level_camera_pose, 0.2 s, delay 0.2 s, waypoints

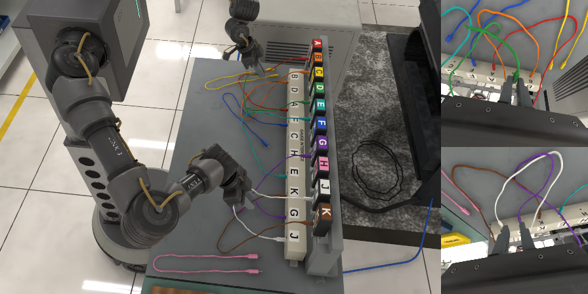R 96 1041 561, 50 86 -6, 11 0 99, 22. L 163 1027 1114, 48 87 -7, 14 0 99, 11. Base. Camera 1178, 0 81 59, 100 -1 0
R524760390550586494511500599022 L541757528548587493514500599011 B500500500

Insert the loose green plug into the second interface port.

R524760390550586495511500599022 L553775534549587492517500599000
